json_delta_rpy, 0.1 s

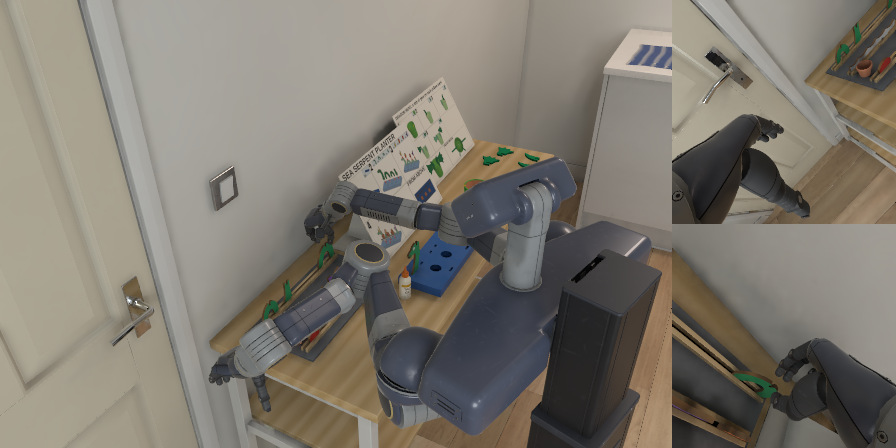R 766 -196 864, 8 -33 -94, 97 26 -1, 22, tips 15 28 124, 23 65 126, 7 65 126, -10 40 66, -22 39 60. L 398 340 950, 0 0 -100, -100 0 0, 96, tips 15 12 123, 21 -106 124, 4 -106 125, -13 -107 122, -28 -104 102. Base. Camera -373 765 1891, 63 -55 -55, -69 -72 -5

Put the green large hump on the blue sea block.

{"right": {"position": {"x": -0.1, "y": -0.2, "z": -8.2}}}
